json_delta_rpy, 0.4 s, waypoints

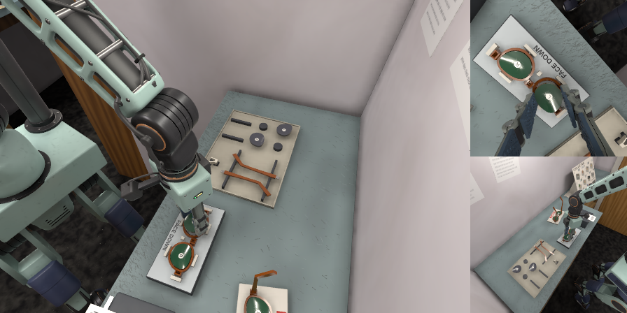R 408 160 938, -1 1 -100, -97 23 1, 42. Camera 638 -6 1460, -37 52 -77, 82 58 -1

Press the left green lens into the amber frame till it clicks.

{"arm": {"position": {"x": 0.0, "y": 0.0, "z": -4.0}, "rotation": {"roll": -0.1, "pitch": 0.0, "yaw": -0.1}, "grip": 0.28}}
